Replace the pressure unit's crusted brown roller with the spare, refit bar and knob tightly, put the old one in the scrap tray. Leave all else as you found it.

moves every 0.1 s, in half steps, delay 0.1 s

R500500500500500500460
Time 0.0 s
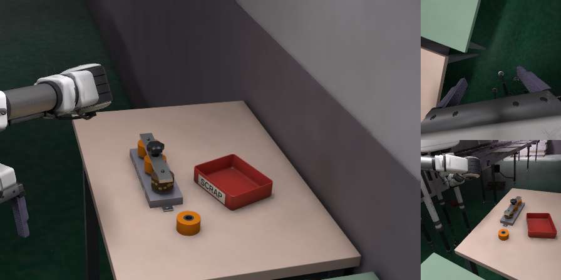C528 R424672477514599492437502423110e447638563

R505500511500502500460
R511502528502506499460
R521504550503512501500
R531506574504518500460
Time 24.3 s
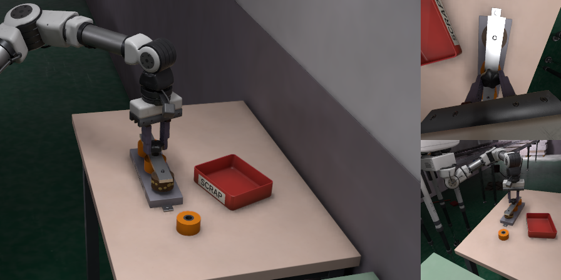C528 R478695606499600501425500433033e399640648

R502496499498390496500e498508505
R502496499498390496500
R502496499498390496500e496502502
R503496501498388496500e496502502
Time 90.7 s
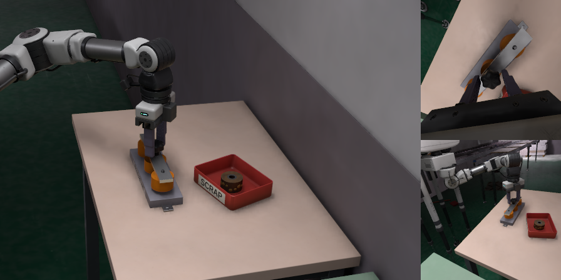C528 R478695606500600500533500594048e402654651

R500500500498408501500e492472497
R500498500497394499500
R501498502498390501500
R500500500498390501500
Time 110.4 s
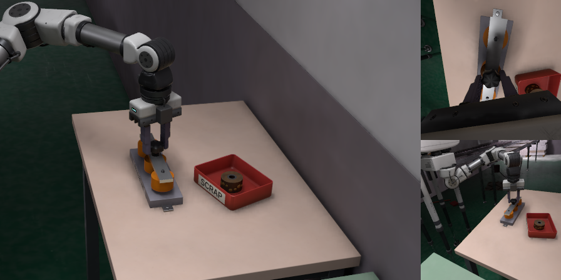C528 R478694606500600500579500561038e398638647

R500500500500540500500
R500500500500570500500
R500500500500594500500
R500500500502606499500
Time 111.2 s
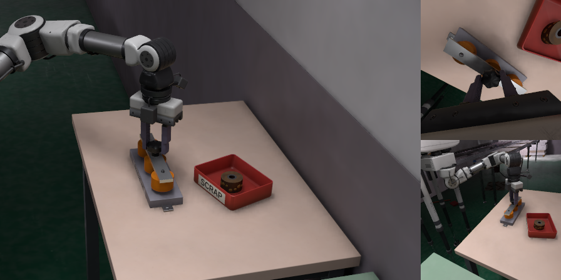C528 R478695606500600499587500451038e400647650

R498500501503610497500
R498500501501610497500
R498500501501612497500e498502501
R498500501501612497500e497492499
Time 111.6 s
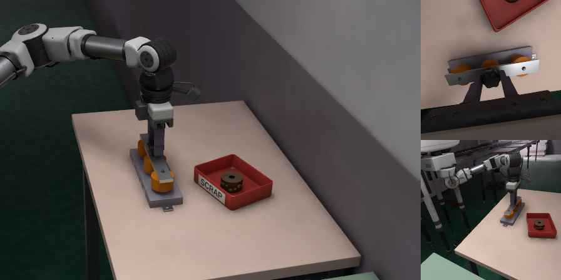C528 R478695606499600499525500403038e401652650

R498500501501610497500
R498500501501610497500
R498500501501610497500e493496503
R498500501501610497500
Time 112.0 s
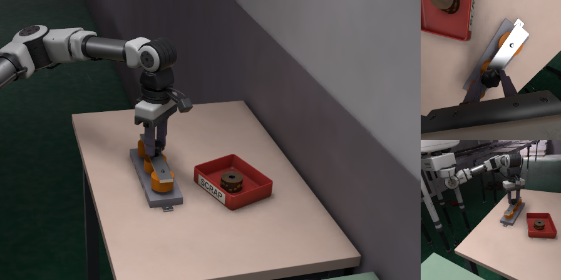C528 R478695606499600499447499415038e402653650

R499500503501610497500
R499500503500612496500e494500502
R499500503500612496500e488488503
R499500503500610496500
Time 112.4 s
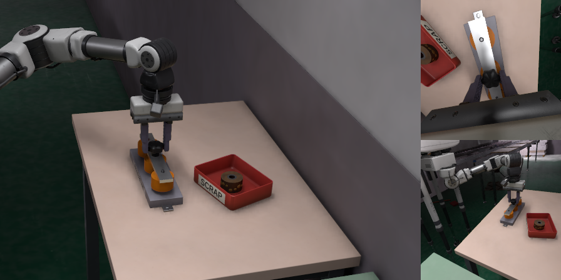C528 R478695605499600500402499481038e402652650

R499500503500610496500
R499500503500610496500e490490502
R501500502500610496500
R501500502500610496500
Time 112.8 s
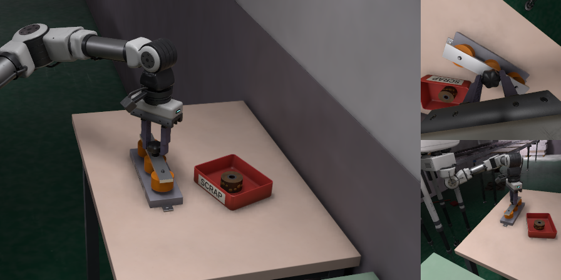C528 R478695606498600500418498558038e402652650

R501500502498610496500e493506505
R501500502498610496500e488488503
R501500502498610496500
R501500502498602496500
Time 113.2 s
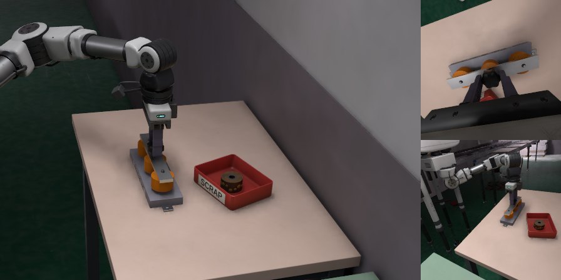C528 R478695606499600501485499599038e402651650

R500500500498584496500
R500500500497556497500
R500500500497526497500
hold
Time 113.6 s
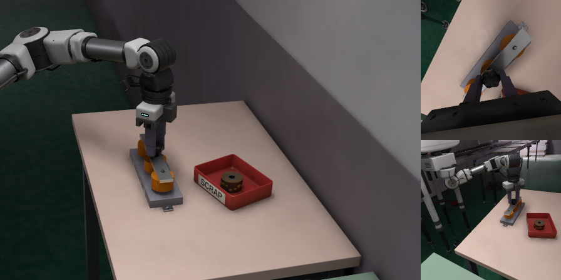C528 R478695606499600501537499593038e402654650

hold
R500500500497500499510
hold
hold
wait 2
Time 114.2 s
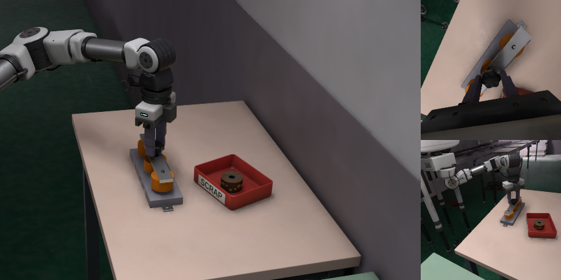C528 R478695606500600501538499592047e402654650

R500500500
R500500500500494500500
R500500500500472500500
R500500500500446500500
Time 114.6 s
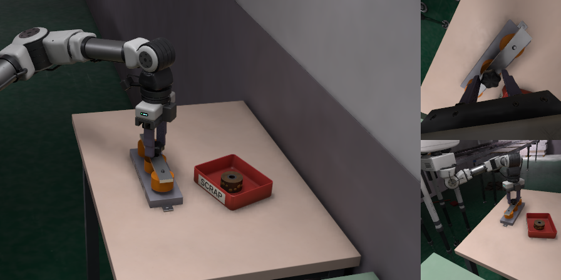C528 R478695606500600500534500594048e402654651

R500500500500420500500
R500500500498400501500
R500500500498392501500
R500500500498390501500
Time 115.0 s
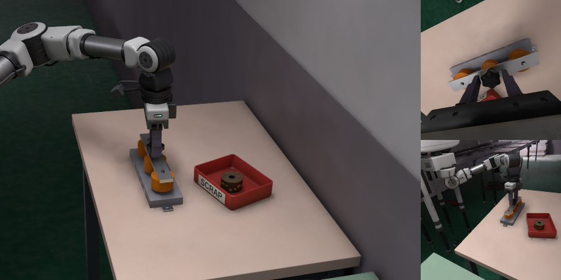C528 R478695606500600500473500596048e401651650

R500500500500390500500
R500500500500388500500
R500500500497388499500e491466493
R500500500497390499500
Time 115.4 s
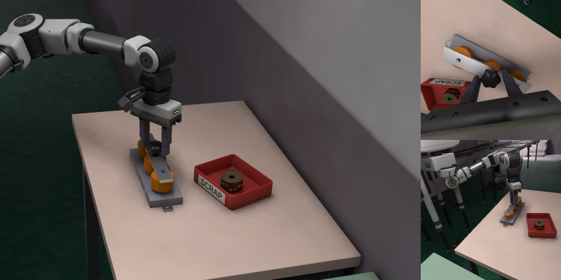C528 R478695606500600500412500547048e400646649

R500500500498390501500
R499500498498390501500e500498500
R500498500500390500500
R500500500498390501500e499494498
